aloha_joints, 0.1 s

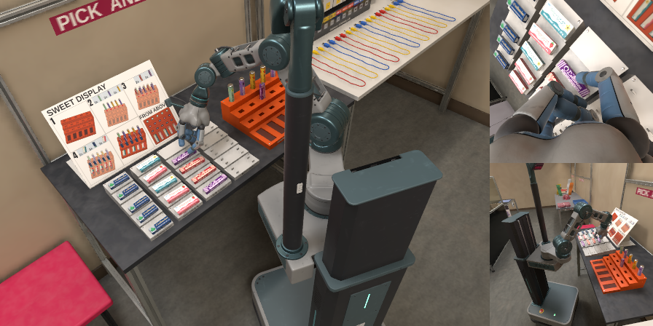R joints 23 -64 30 95 -36 39 135, 436 352 937, -19 44 -88, 35 -80 -48, 0, tips 0 23 127, 24 0 158, 0 -18 94, -24 0 158. Torso joints 575. Base. Camera -615 425 1875, 68 -18 -71, -31 -95 -6
[0.396, -1.124, 0.527, 1.664, -0.626, 0.682, 2.350, 0.00, 0.000, 0.023, 0.127, 0.024, 0.000, 0.158, 0.000, -0.018, 0.094, -0.024, 0.000, 0.158, 0.575, 0.000, 0.000, 0.000]

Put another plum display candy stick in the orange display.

[0.402, -1.133, 0.569, 1.683, -0.598, 0.624, 2.296, 0.00, 0.000, 0.028, 0.121, 0.024, 0.000, 0.158, 0.000, -0.023, 0.094, -0.025, 0.000, 0.158, 0.575, 0.000, 0.000, 0.000]
